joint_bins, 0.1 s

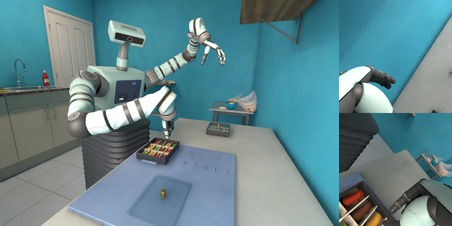R joints 63 46 -33 95 134 -107 -22, 493 -111 69, -2 4 -100, -33 94 5, 7, tips 13 25 104, 13 53 106, 5 37 62. L joints 130 67 -76 92 125 -107 89, 561 160 378, 0 0 -100, -100 0 0, 81, tips 13 10 103, 18 -89 104, 3 -90 105. Torso joints 162. Camera 868 -657 329, -55 80 -24, 82 57 2

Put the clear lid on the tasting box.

128 128 128 127 128 128 128 28 128 126 128 128 130 128 128 128 128 128 128 128 128 128 128 128 255 128 128 128 128 128 128 128 128 128 128
